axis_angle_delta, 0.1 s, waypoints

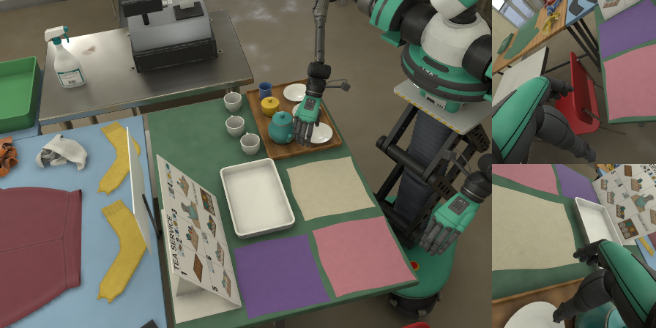R 328 -254 101, -1 1 -100, 88 47 -1, 95, tips 15 -8 124, 21 101 125, 4 102 125, -12 102 121, -28 102 104. L 400 331 214, 0 1 -100, -100 0 0, 96, tips 15 12 123, 21 -106 124, 4 -106 125, -13 -107 122, -28 -104 102. Base. Camera 1158 662 1282, -35 -58 -73, -81 58 -7

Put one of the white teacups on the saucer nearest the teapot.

right position: 4.8 0.0 1.4; rotation: 0.32 -0.83 -0.45 0.4; gripper: 9.4; thumb: 0.0 0.1 0.0; index: 0.0 0.1 0.0; middle: 0.0 0.0 0.0; ring: 0.0 0.0 0.0; little: 0.0 -0.1 0.0
left position: 0.0 0.0 0.0; rotation: -0.84 0.52 0.15 0.5
base: 0.0 0.0 0.0
